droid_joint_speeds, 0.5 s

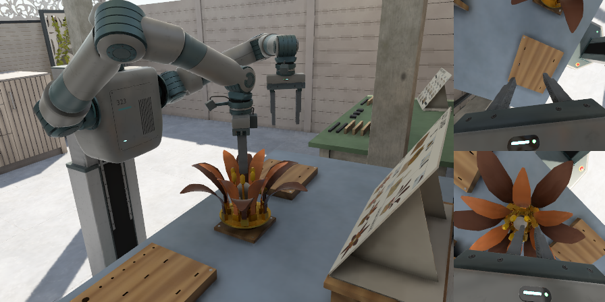R joints 123 9 -119 102 -60 63 47, 539 22 183, 0 1 -100, -50 86 1, 26. L joints 121 56 -108 112 -72 91 -7, 536 328 246, 0 0 -100, -87 -50 0, 73. Torso joints 665. Base. Camera 1031 -770 578, -53 77 -34, 83 55 -5

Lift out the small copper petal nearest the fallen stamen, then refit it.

[0.15, 0.20, 0.09, 0.03, 0.12, 0.20, -0.14, 0.79, 0.00, 0.00, 0.00, 0.00, 0.00, 0.00, 0.00, 0.43, 0.000, 0.000, 0.000, 0.000]
